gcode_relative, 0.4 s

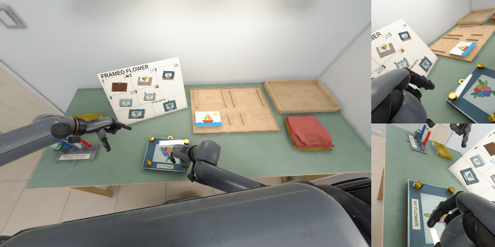R 319 -15 830, -11 7 -99, 71 70 -3, 20, tips 17 21 123, 26 72 125, 6 44 70, -13 40 62. L 438 231 932, -21 -27 -94, -79 61 0, 71, tips 17 13 122, 29 -105 124, 6 -44 75, -13 -41 66. Base. Head -9 57. Camera 119 -11 1469, 54 -8 -84, -16 -99 0

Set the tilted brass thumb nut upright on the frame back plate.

T1 G91 G1 X23.5 Y63.7 Z5.3 A10.8 B8.4 C-5.1 S21.4
T1 M100 (middle) 0.0 0.3 2.7
T1 M100 (ring) 0.2 0.3 2.6
T2 G91 G1 X0.0 Y0.0 Z0.0 A0.0 B0.0 C0.0 S71.5
